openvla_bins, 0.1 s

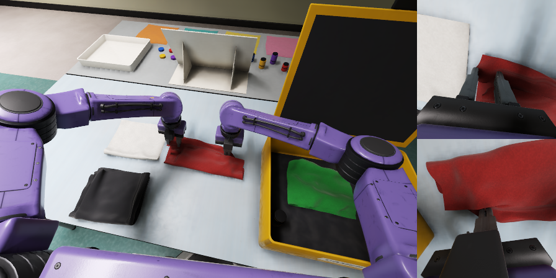R 75 47 732, 1 58 81, -98 -14 11, 2. L -142 11 763, -9 57 82, 98 20 -4, 34. Base. Head 6 54. Camera 643, 0 -58 -81

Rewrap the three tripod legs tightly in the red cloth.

128 128 128 128 128 128 10 129 128 128 128 128 128 80 128 128 128 128 128
